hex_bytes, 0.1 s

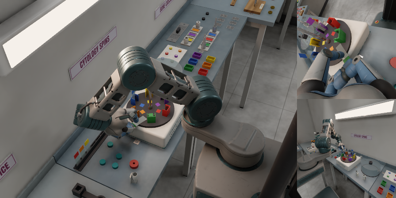R -74 964 852, 53 71 47, -53 71 -46, 25, tips 0 -22 157, -23 0 96, 0 22 157, 16 0 128. Base. Camera 1055, -1 69 72, 100 1 0

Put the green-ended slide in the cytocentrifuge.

7FE7F1803800800800D8A800800800800800800800800800800800800800800800
